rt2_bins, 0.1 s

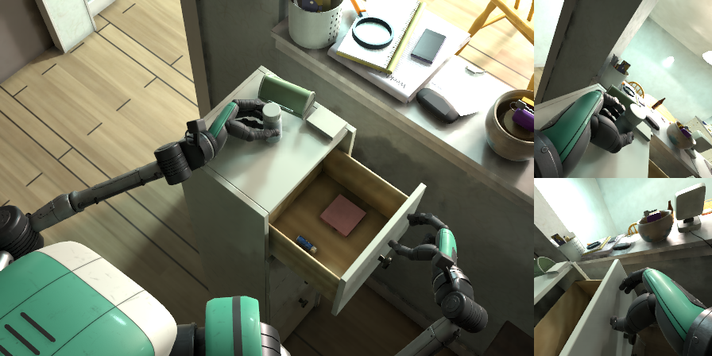R 287 -541 147, 60 60 -53, 71 -71 -1, 52, tips 15 13 124, 23 80 125, 6 80 126, -10 40 66, -21 39 59. L 501 -295 247, 0 -96 -27, -100 0 0, 29, tips 15 -24 124, 21 -67 126, 4 -69 125, -13 -68 121, -28 -64 109. Camera -207 -237 1274, 49 -3 -87, -7 -100 0

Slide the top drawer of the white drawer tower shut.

0 136 137 128 128 128 128 115 128 128 128 128 128 128 128 128 128 128 128 128 128 128 128 128 128 128 128 128 128 173 128 128 128 128 128 128 128 128 128 128 128 128 128 127 128
